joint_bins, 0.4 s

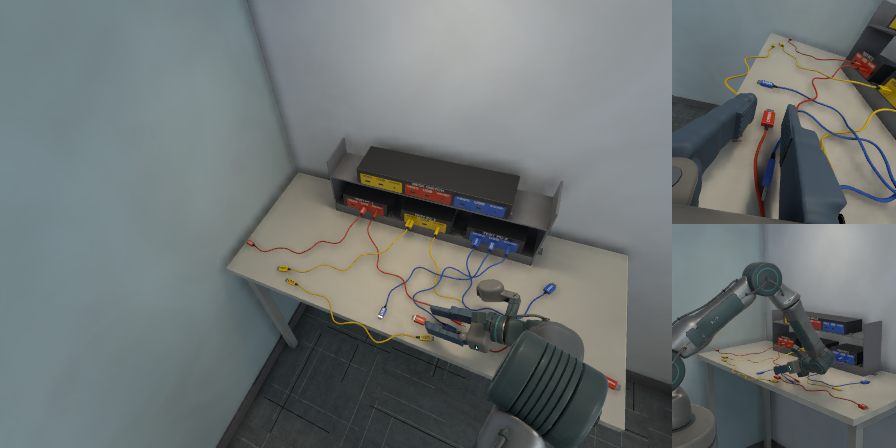R joints 18 47 102 -110 -78 -149, 585 57 49, 12 93 -34, 99 -13 -1, 35. Torso joints 26. Base. Camera 151 27 945, 54 34 -77, 38 -91 -13

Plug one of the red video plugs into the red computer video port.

119 134 129 131 133 122 81 128 128 128 128
